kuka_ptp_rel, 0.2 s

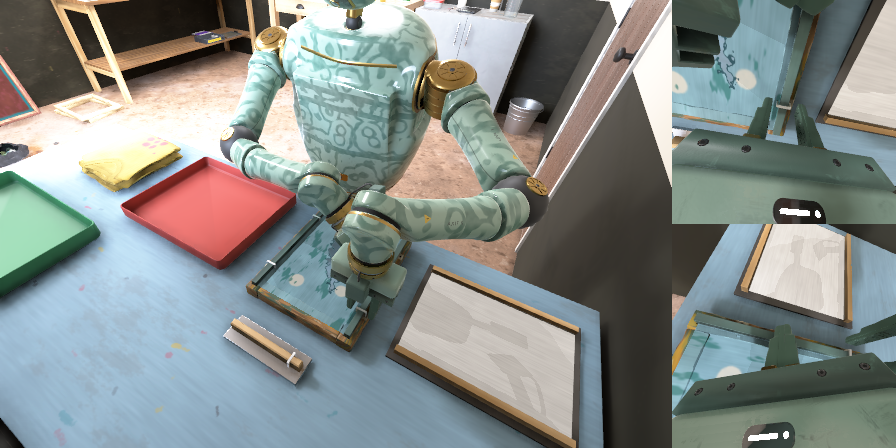R joints 76 -10 -76 77 84 -59 154, 448 277 855, 0 77 -64, 87 32 38, 0. L joints 81 46 -62 93 120 -127 -93, 559 280 852, 0 0 -100, 0 100 0, 33. Torso joints 213. Base. Camera 861 386 1349, -64 -35 -68, -51 86 3

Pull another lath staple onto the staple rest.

R: PTP_REL {A1 -0.60, A2 -0.17, A3 -0.22, A4 -0.52, A5 -0.39, A6 0.46, A7 -0.60}
L: PTP_REL {A1 -0.75, A2 -0.22, A3 0.26, A4 -0.44, A5 -0.99, A6 0.60, A7 -0.77}
